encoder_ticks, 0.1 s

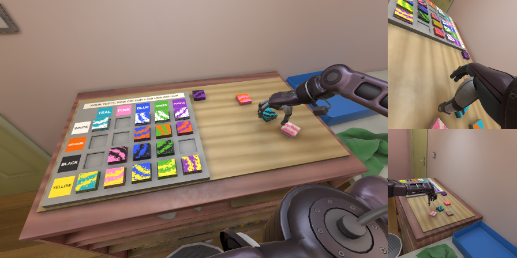R joints 84 110 -92 101 116 -53 -46, 323 -478 962, 0 0 -100, 89 45 0, 62, tips 13 2 105, 20 76 105, 5 76 105, -8 34 55, -18 32 50. Torso joints 660. Base. Head -31 50. Camera 116 -44 1377, 56 -33 -76, -52 -86 0
2999,3299,1000,3199,3373,1446,1524,62,13,2,105,20,76,105,5,76,105,-8,34,55,-18,32,50,660,0,0,2048,1693,2611

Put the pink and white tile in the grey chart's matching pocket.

3000,3338,971,3133,3404,1461,1488,62,13,2,105,20,77,105,5,77,105,-9,34,55,-17,32,49,660,0,0,2048,1693,2611
